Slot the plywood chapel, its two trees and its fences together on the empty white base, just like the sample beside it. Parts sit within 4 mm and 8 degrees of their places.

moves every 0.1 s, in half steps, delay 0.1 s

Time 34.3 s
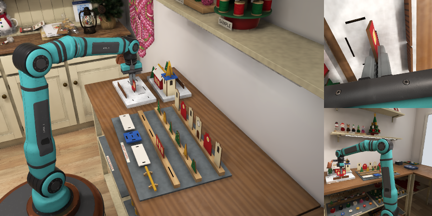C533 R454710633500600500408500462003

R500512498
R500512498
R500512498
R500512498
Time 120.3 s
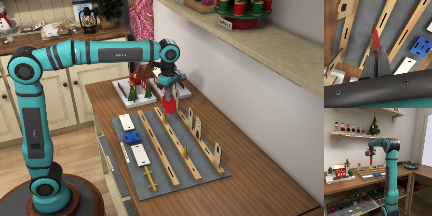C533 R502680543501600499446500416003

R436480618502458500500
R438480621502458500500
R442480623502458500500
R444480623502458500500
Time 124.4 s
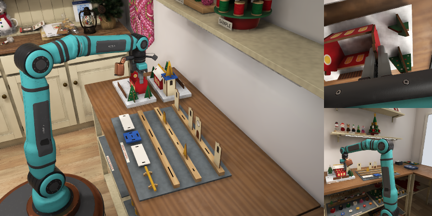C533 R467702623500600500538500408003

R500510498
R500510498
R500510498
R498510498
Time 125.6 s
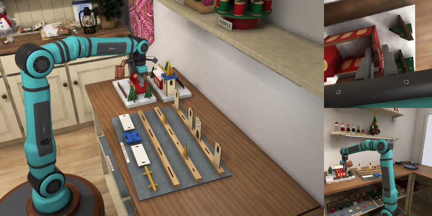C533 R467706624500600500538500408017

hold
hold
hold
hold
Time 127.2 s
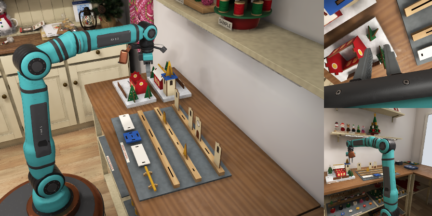C533 R479681606500600500506500400022

R560484417498546498500
R560488417498546498500
R558490417498546500500
R558494417500546500500
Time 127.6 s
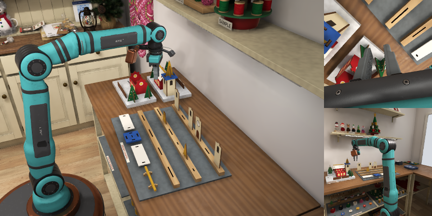C533 R490679592500600500477500403022

R558496417500546500500
R560498417500546498500
R560500417498546498500
R558502419498546500500
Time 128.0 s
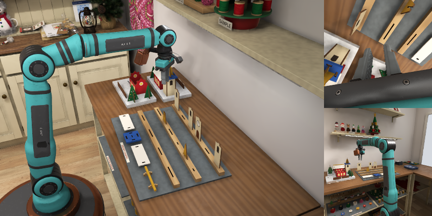C533 R501678577500600501450500413022

R558502419500546500500
R558502419500546500500
R558504417500546498500
R558506417498546498500
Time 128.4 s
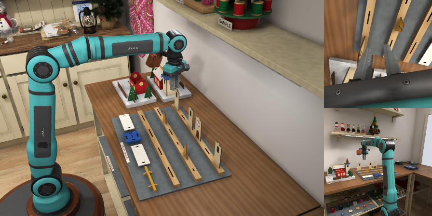C533 R512679562500600501428500431022

R558508417498546500500
R558510421500546500500
R553516427500542500500
R547520434500538498500
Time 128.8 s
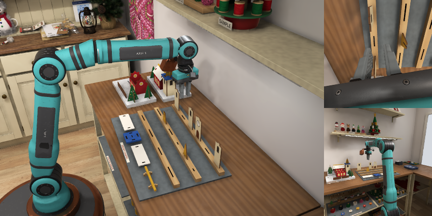C533 R523681548499600501411500454022

R531524453498526498500
R517526473498514498500
R505520490498506500500
R500508498
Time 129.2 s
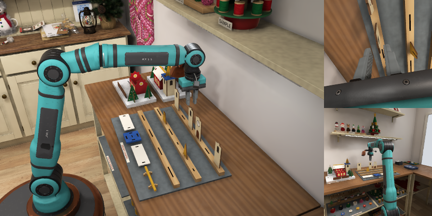C533 R529686540500600500405500468022

hold
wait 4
R494496501
hold
hold
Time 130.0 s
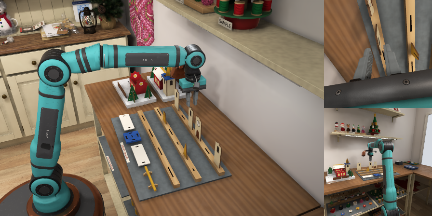C533 R529687540500600500405500469022

hold
hold
R498512502
R498530502
R498552502
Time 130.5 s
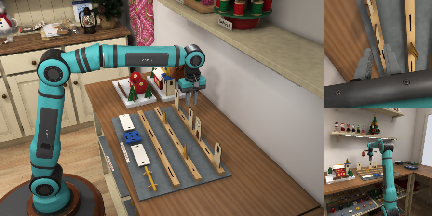C533 R528687540500600500405500469022

R498564500
R498560500
R498548500
R496526500
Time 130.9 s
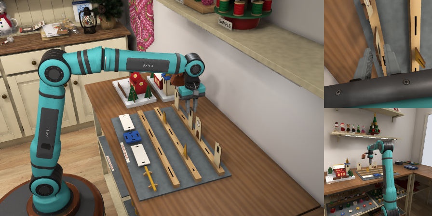C533 R529698540500600500405500469022

hold
hold
R498498502500500500478
hold
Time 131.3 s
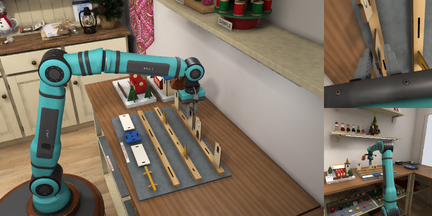C533 R529701540500600500405500469022

hold
hold
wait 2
R496482500
R496468500
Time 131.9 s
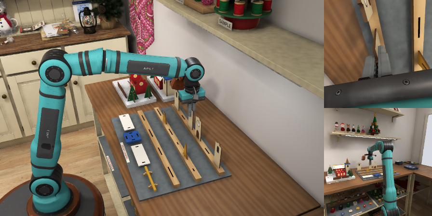C533 R529702540500600500405500469003

R493452505500502498500
R488446515500504498500
R474444538500512500500
R460446560500520500500
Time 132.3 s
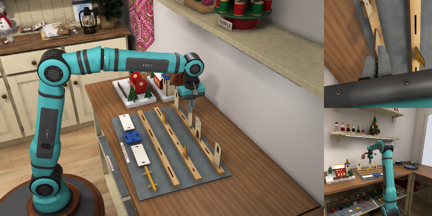C533 R528695541500600500405500470003

R446446583500528500500
R436448596500532500500
R432452602502534500500
R432456604502536500500
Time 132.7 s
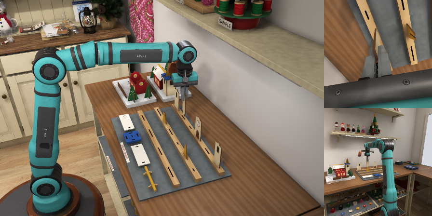C533 R520686554500600499401500484003

R432458604502536500500
R431458606500536500500
R429460606500534500500
R429464608500534500500
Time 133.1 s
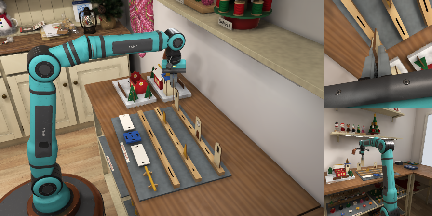C533 R508679573500600500400500507003

R429466608502536500500
R429466608502536500500
R429468606502536500500
R429472606500536500500
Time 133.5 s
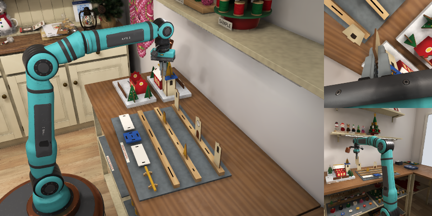C533 R496673592500600499404500528003

R429474608500536500500
R429476608502536500500
R429478608502536500500
R429482608502536500500
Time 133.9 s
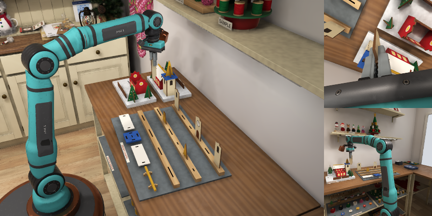C533 R484668611500600499413501549003

R429484610500536500500
R429486610500538500500
R429488608500538500500
R429490608502536502500
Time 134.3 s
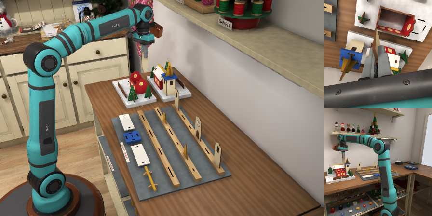C533 R472666631500600499426501567003

R429496608502536502500
R429504608502536502500
R432522602500536500500
R437546594500532500500
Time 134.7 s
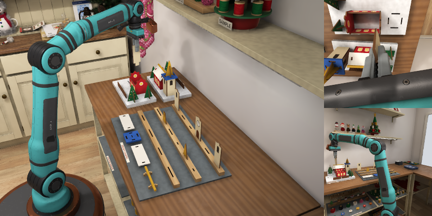C533 R459665650500600499443500582003

R448574575502526500500
R462596557502520500500
R477604534502512500500
R486598519502508500500
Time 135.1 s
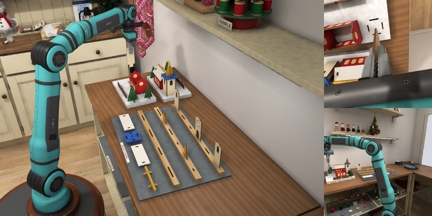C533 R450677665500600499459501591003

R493576505
R498552500
R500526498500500500500
hold
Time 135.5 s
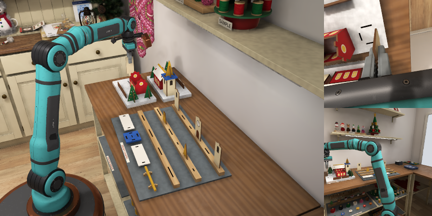C533 R448692668499600500462500592003

hold
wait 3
R500498496
R503498494
hold
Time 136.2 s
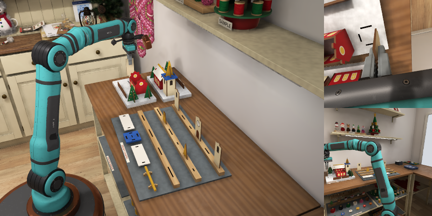C533 R448694668499600499462500592003

hold
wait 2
R498500496
R498504496
R500508496500500498500
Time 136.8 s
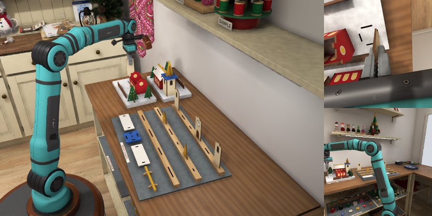C533 R448694668499600499462500592003

R500510498
R500512498
R498512498
R500510498
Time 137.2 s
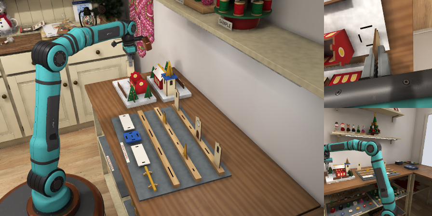C533 R449696668500600499462501592003

R500510498
R500510498
R498510496
R498510496
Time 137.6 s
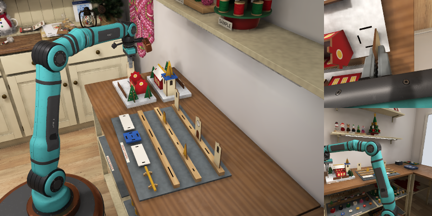C533 R449699668500600499462501592003

R500510496
R500510498
R500510498
hold
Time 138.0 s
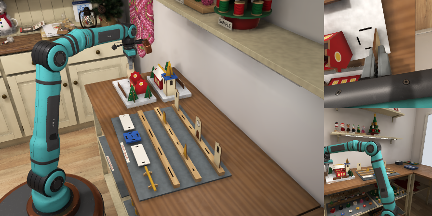C533 R449701668500600500462500592003

hold
hold
R500498498502500500514
hold
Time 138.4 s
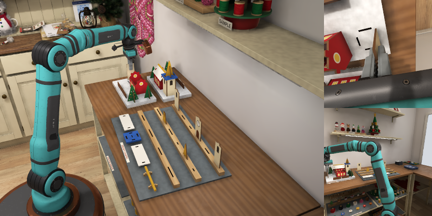C533 R449702668500600499462501592004

hold
hold
R498496496
hold
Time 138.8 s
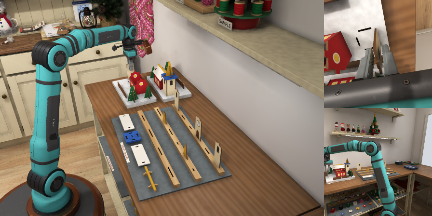C533 R449702668500600500462500592017

hold
hold
hold
hold
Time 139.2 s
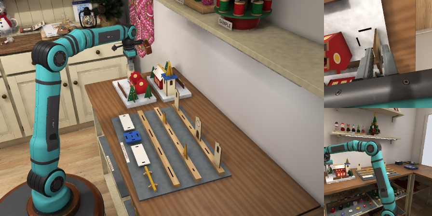C533 R448702668500600500462500592017

hold
R500482498
R500464498
R500438498
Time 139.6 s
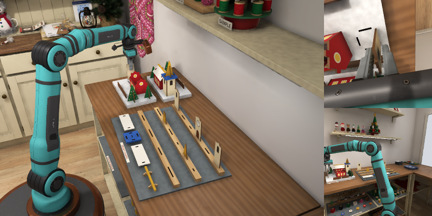C533 R449701668500600500462500592017

R501422494
R510422475500494500500
R523432450500488500500
R542450420500482500500
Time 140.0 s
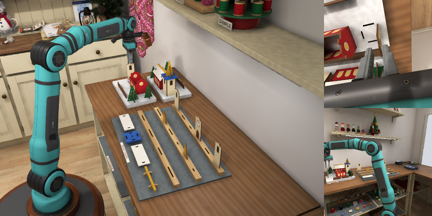C533 R449690667500600500461500592017

R552466399500478500500
R559480385500476500500
R562486381500474500500
R562492379500474500500
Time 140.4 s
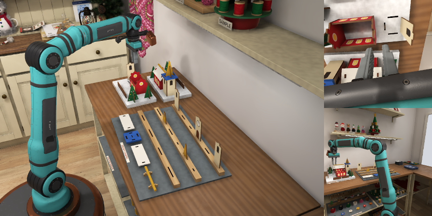C533 R459683648500600500448500585017

R562496379500474498500
R562498379498474498500
R562496379498474498503
R562498381498474500500
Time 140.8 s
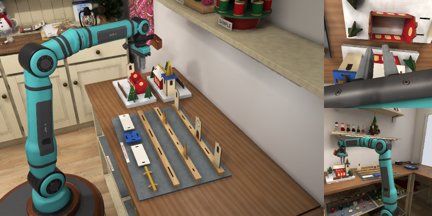C533 R470682627500600500435500576018

R562496381500474500500
R562498381500474500500
R562496381500474500500
R560496379498474498500
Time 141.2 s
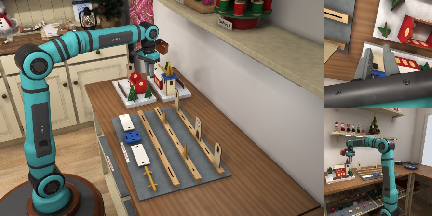C533 R481682606500600501423499564020

R560496379498474498500
R560498381498474500500
R562498381500474500500
R562498381500474500500
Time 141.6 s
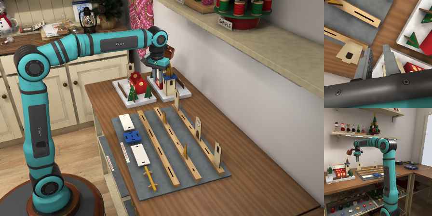C533 R492682585500600501414500551020

R562498381498474500500
R562498381498474500500
R562498383498474500500
R560498381498474498500
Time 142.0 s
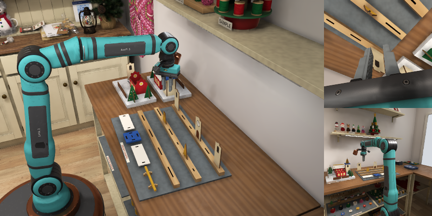C533 R503682564499600501407499536020

R560496381498474498500
R560496381498474498500
R562498383498474500503
R562498383498474500500
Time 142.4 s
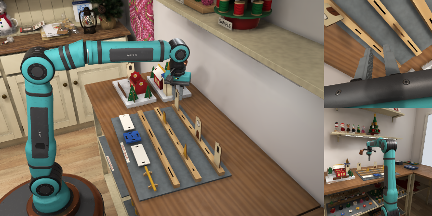C533 R514682543500600501402500521021

R560496383500474500500
R560496383500474500500
R560496383498474500500
R560498383498474500500
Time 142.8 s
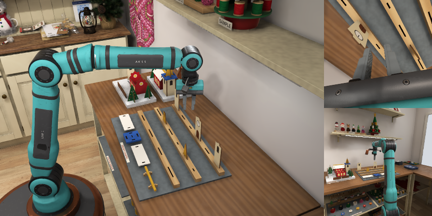C533 R524682525500600501400500506023

R560498383498474500500
R560498381498474498500
R560498381498474498500
R560500383498474500500
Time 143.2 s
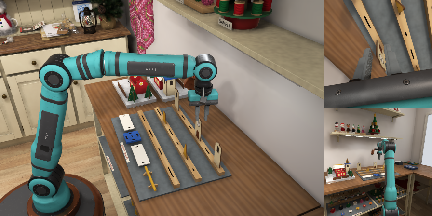C533 R537682501500600501401500488023

R559504387498474500500
R552508399500476500500
R543514414500480500500
R528518442
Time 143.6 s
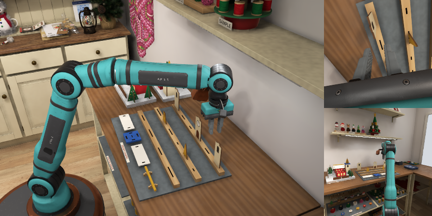C533 R546683484500600501403500474023

R513522469498494500500
R503514488
hold
hold
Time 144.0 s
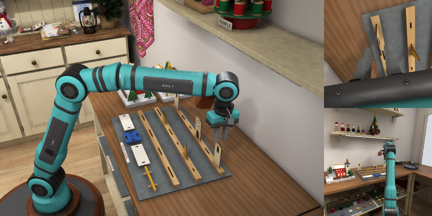C533 R550687476499600500405499468023

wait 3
R496498504
hold
R496496504
R496496502
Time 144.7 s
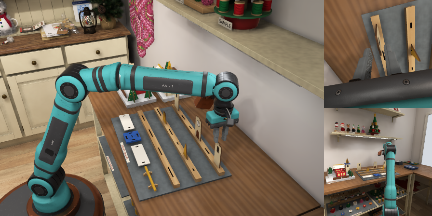C533 R550687476499600500405499469023

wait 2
R496512502500500498500
R496528502
R496550500
R496560500
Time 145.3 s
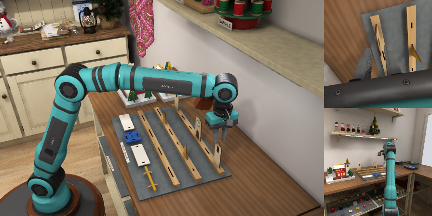C533 R550690476500600500405500469023

R496560500
R496546500
R498524500
hold
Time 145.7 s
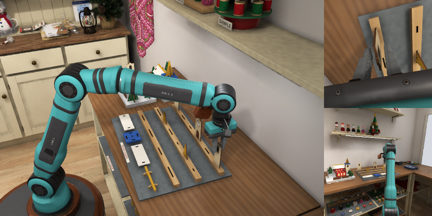C533 R550699476500600500405500469023

hold
R498496502498500500477
hold
hold
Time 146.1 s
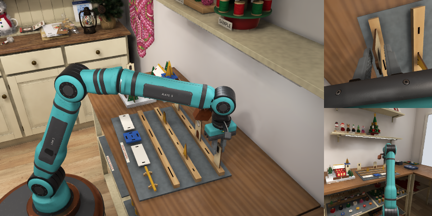C533 R550701476500600500405500469023

hold
hold
hold
R496482500
R496464502
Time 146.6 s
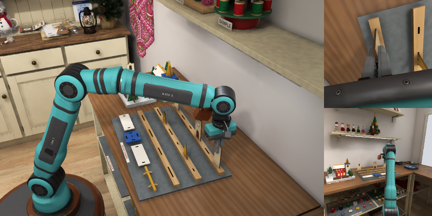C533 R550701476500600499405500469003

R491444507500502500500
R482432520500506500500
R461432546500512500500
R441440573500518500500
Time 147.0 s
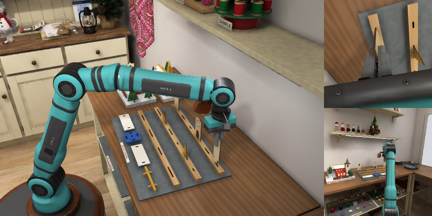C533 R548692478500600499404500471003

R425454593500524500500
R418462603502526500500
R416472604502528500500
R416476604502528500500
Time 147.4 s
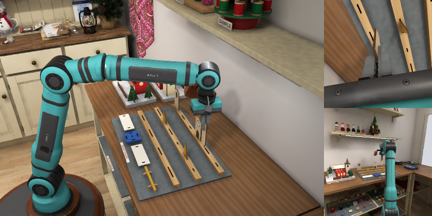C533 R537685492500600499402500483003

R417478606502528500500
R419478609502526500500
R419478609500526500500
R421478609500528500500
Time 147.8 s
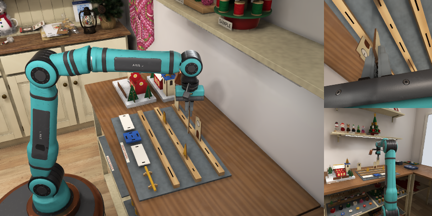C533 R522681513500600500400500502003

R423476611502528500500
R425476611502528500500
R427478611502528500500
R427478613500528500500
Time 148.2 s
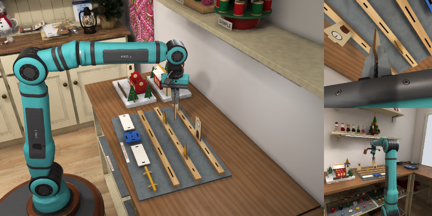C533 R508677533500600499402500519003

R429478614502528500500
R430476616502528500500
R432478616502528500500
R432478618502528500500
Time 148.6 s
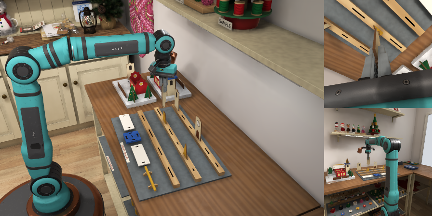C533 R496674553500600499407500536003

R434478618500528500500
R436478618502528500500
R440478621502526500500
R440478621502526500500
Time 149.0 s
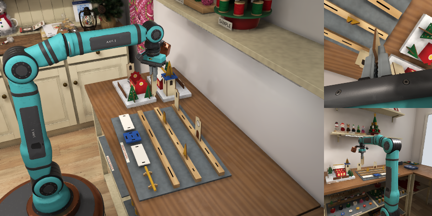C533 R485670574500600499414500552003

R442478621500528500500
R444478621502528500500
R446478623502528500500
R448480624502528500500
